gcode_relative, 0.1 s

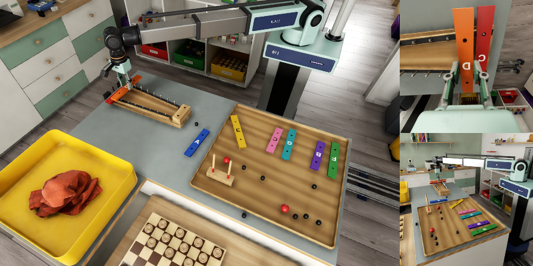R 667 -618 89, 0 0 -100, -3 -100 0, 29. Camera 1326 92 812, -58 -29 -76, -45 89 0

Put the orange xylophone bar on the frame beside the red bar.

G91 G1 X-0.1 Y-0.1 Z-1.6 A0.0 B0.0 C0.0 S1.9
